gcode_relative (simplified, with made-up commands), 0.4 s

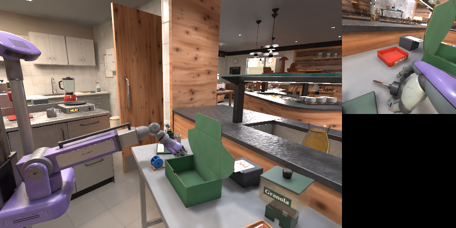R 747 -36 22, 44 22 -87, 45 -89 0, 56, tips 15 12 122, 24 83 123, 6 83 123, -8 30 73, -17 31 64. Base. Camera 343 -913 482, 35 91 -21, 93 -36 -1

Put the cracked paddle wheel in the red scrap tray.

G91 G1 X-2.3 Y-1.4 Z3.1 A0.0 B0.0 C0.0 S58.3
M100 (index) 0.0 -1.1 0.1
M100 (ring) 0.0 0.5 3.3
M100 (little) -0.3 1.1 2.5
